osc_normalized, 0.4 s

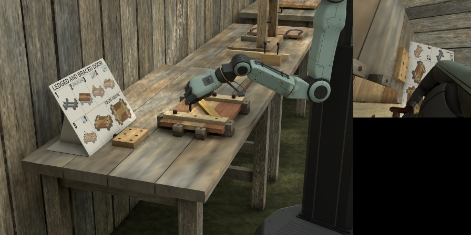R 441 -396 134, -18 -70 -69, 96 -28 4, 3, tips 20 41 148, 22 70 150, 8 54 76, -13 52 68. Base. Camera 2073 911 870, -71 -60 -36, -64 77 -1

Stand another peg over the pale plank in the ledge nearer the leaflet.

[-0.111, 0.054, -0.077, -0.002, -0.008, -0.068, 1.00, 0.000, 0.000, 0.000, 0.000, 0.000, 0.000, 0.000, 0.000, 0.000, 0.000, 0.000, 0.000, 0.000, 0.000, 0.000]
